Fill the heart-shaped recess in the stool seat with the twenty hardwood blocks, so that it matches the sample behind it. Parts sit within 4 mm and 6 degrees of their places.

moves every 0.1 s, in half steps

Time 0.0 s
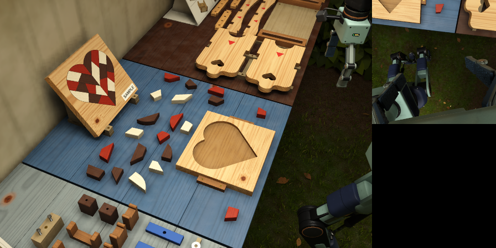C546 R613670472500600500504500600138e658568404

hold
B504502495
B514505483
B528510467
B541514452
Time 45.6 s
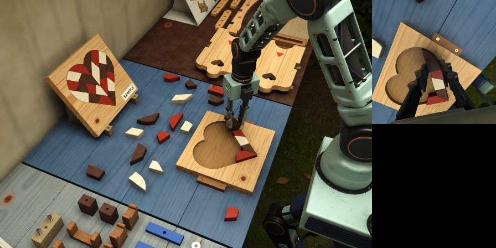C546 R543719467500600500593500537030e562581415

R501508496
R503506495
R501506496
R500506498
R500508500
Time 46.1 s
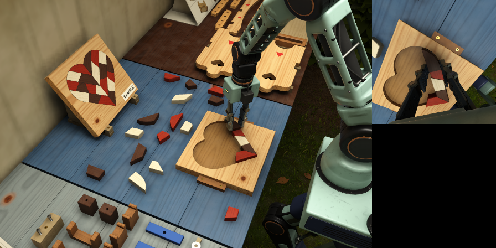C546 R543721466500600500593500537030e562581416

R500510500
R500510500
R500508500
R500510500
hold
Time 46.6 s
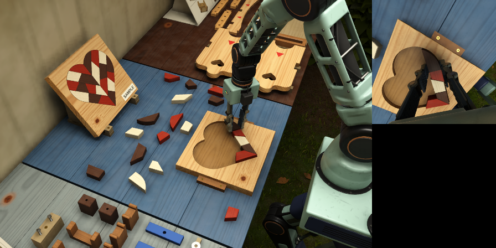C546 R543722466500600500593501537030e561582417

R500500500
hold
hold
hold
hold
hold
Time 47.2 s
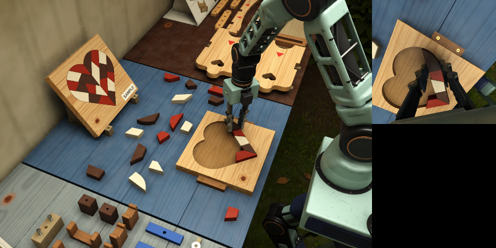C546 R543722466500600500593500537030e561582417

R500494498
R500486498
R500476500
R500472502
R497480505
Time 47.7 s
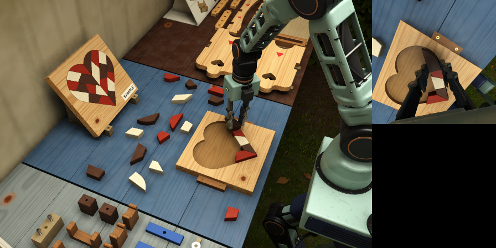C546 R543718466499600500593500537030e564580414

R496492507
R496500507
hold
hold
hold
R500502500
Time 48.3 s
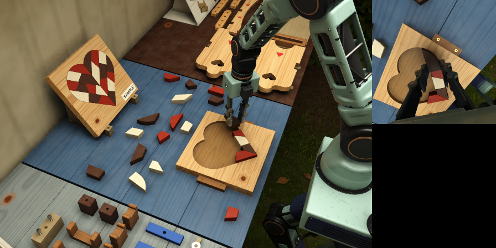C546 R543717468500600500593500537030e563580415

R500506500502500500500
R500510500
R500512500
R500510500
R500508498
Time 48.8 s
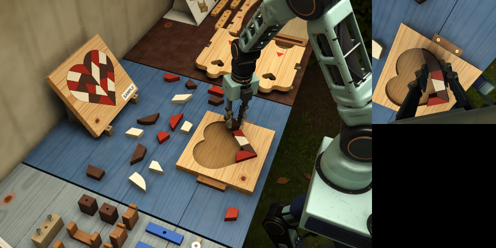C546 R543719468500600501593500537030e562581416

R501506496
R503504496
R503502496
R501502496
R501504496
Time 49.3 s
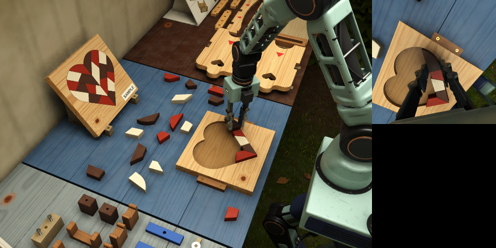C546 R543720467499600501593500537030e562581416

R501506496
R500508498
R500510500
R500510500
R500508500
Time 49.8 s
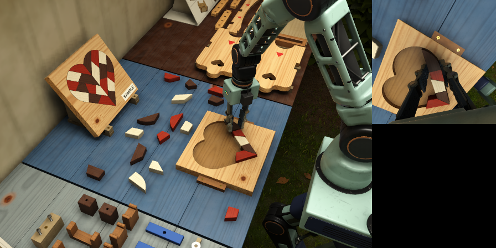C546 R543722466499600501593500537030e561582417

R500510500
hold
R500500500
hold
hold
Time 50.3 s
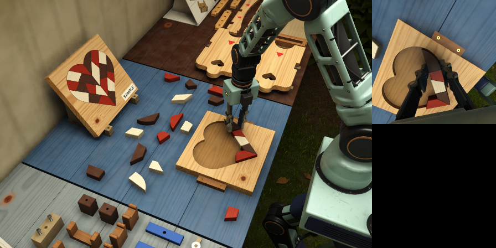C546 R543722466499600501593500537030e561582417

hold
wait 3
R502502500
R502504500
R500506500
hold
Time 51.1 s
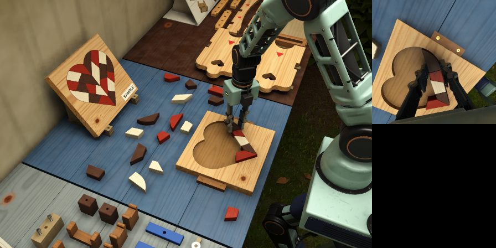C546 R543723466499600501593500537030e561582417

R500502500
hold
hold
R500500498500500500510
R500500498500500500509
hold
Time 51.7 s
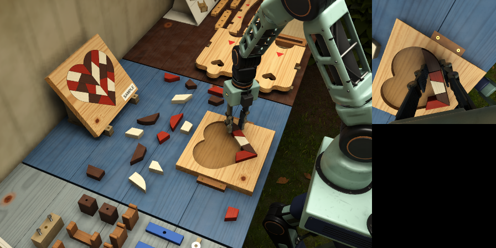C546 R543723466499600501593500537037e561582417

hold
R500498502500500500504
R500486502
R497474505500498500500
R494470519500492500500
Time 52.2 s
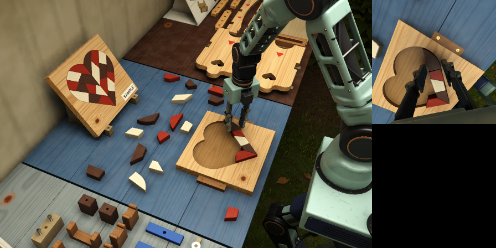C546 R543721467499600501593500538040e562581416

R486474538498482500500
R478484565498470500500
R470494586500458500500
R467500599500452500500
R465502601500450500500
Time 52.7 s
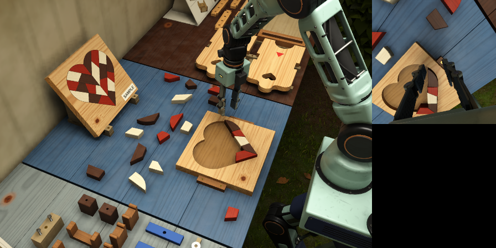C546 R537717485500600500577500564044e559586426

R465502601500452500500
R469504592502456500500
R478512569502466500500
R485520542502480502500
R492520521502490502500
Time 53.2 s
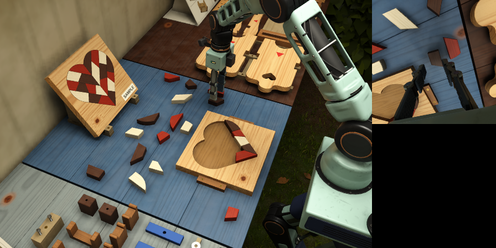C546 R530719506501600499550500587044e555597441

R496514507
R500508502
hold
hold
hold
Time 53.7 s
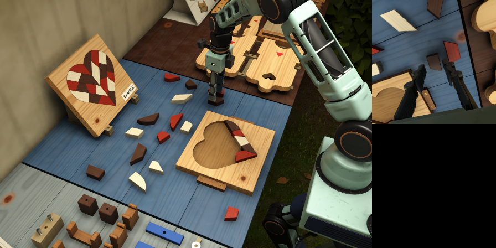C546 R529721507500600500548500588044e555598442

R500510500
R500520500
R500524502
R500522502
R500516500
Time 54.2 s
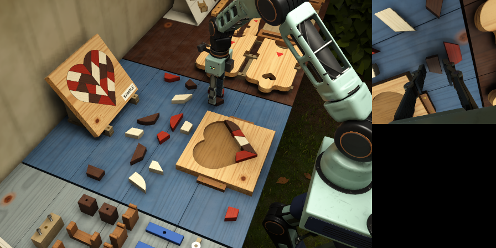C546 R529726507500600500548500587044e554601444

R500510500
R500506500
R500502500500500500481
hold
hold
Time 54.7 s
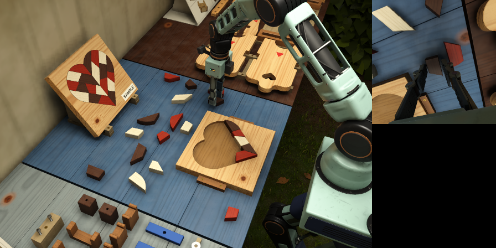C546 R529727507500600500548500587032e554601444

hold
R500498500
R500484500
R501468496500498500493
R502458480502492500504
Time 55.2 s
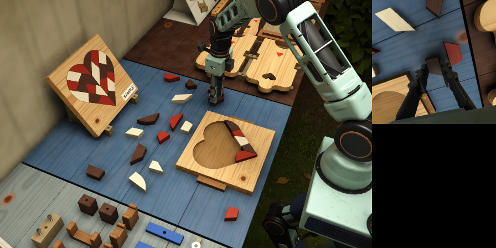C546 R529724507500600500548500588030e555599443

R503454458500486500500
R507456428500476500500e520448445
R508466402500468500500
R511480386500462498500
R511492378498458498500
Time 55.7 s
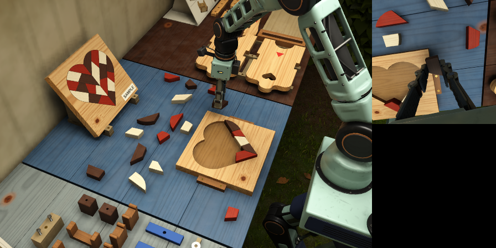C546 R531715489499600501529499596030e562585428

R511498378498458498500
R511500376498458498500
R512500374498458500500
R511500376498458500500
R512500384498460500500
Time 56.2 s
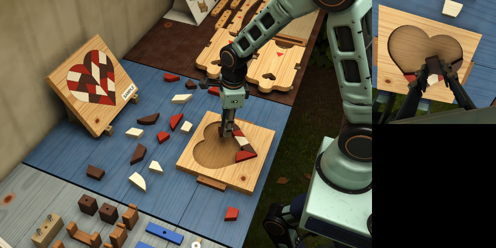C546 R534714455499600501489499599030e573575413

R512500394498464500500
R509506418498472500500
R505510446498482500500
R501512474
R500510490498498500500
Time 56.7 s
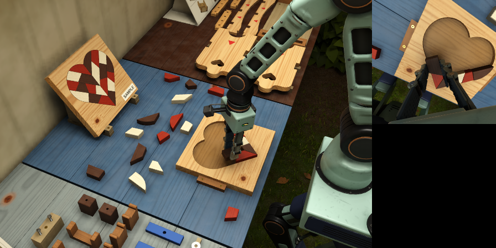C546 R536716433499600501464499593030e577572406

R500508498
hold
hold
hold
R498502502
R496506501
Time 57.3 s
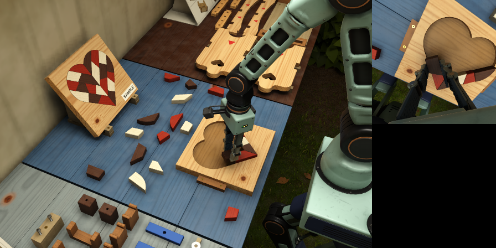C546 R536717433499600500464500593030e576573407

R496508501
R498510502
R502510502
R502508500
R504506499
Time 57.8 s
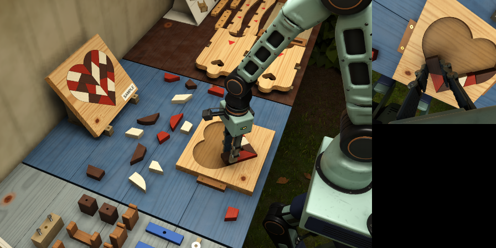C546 R536719433500600500464500593030e574574408

R504506499
R502508498
R500508500
R500508500
R500508500
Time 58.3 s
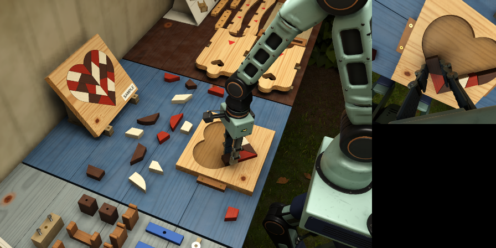C546 R536721433500600500464500593030e572575409

R500510500
R500510500
R500506500
hold
hold
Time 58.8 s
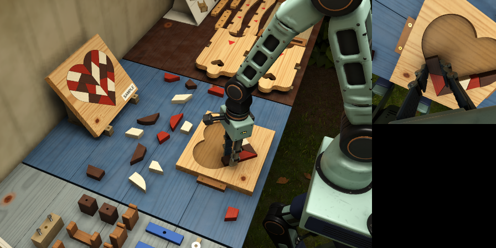C546 R536723433500600500464500593030e570575410

R500500500500500500510
R500500500498500500509
hold
hold
R500494500500500500504
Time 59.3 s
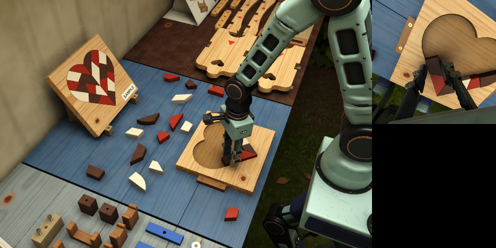C546 R536723433500600499463500593040e570576410

R498480500
R488470498502490500500
R473470494500476500500
R445478489500456500500
R415490485500432500500
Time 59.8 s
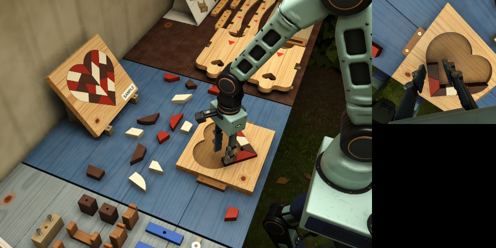C546 R530717431499600500447500585044e573574408

R394498478500414500500
R382500476500406500500e439532508
R379500475500402500500
R375500472500400502500
R379502475500402502500
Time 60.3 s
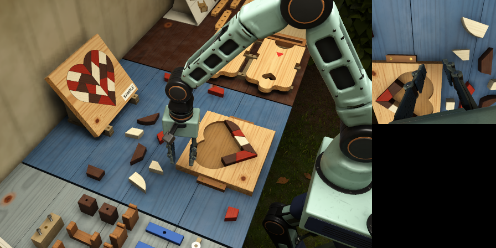C546 R495716424501600500400501504044e557583411

R377500474500398502500
R379502475500402502500
R388502477499410504500
R406508483497424504500
R433516488500446502500
